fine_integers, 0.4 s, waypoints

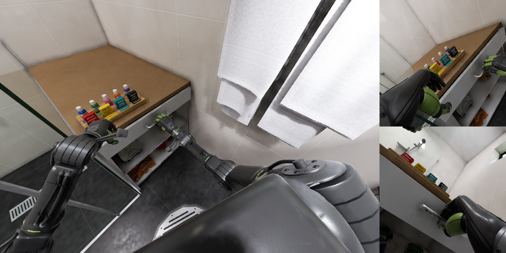R 648 -73 733, 83 37 -42, 37 19 91, 0, tips 16 40 124, 21 53 124, 5 51 125, -12 56 121, -28 55 110. L 505 121 882, 31 -8 -95, -95 0 -31, 41, tips 15 -19 124, 21 -75 126, 4 -75 126, -12 -76 122, -27 -77 109. Base. Head -25 50. Camera 91 -32 1310, 58 -27 -77, -42 -91 0
64795,-7323,73279,12014,18888,11966,0,1564,3997,12361,2125,5319,12438,467,5133,12481,-1211,5590,12128,-2777,5534,10990,50526,12070,88153,-20687,20995,-4136,4079,1477,-1892,12434,2095,-7477,12554,373,-7467,12568,-1221,-7596,12180,-2737,-7747,10902,0,0,0,-4370,8721

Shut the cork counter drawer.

65726,-6936,73146,12111,18945,11958,0,1836,6523,11186,2015,4182,11940,483,4555,12175,-1180,5315,12021,-2717,5169,10913,50540,12069,88142,-20684,20996,-4134,4066,1498,-1904,12507,2092,-7433,12551,376,-7424,12564,-1218,-7552,12176,-2729,-7722,10894,-2,-1,1,-4398,8716
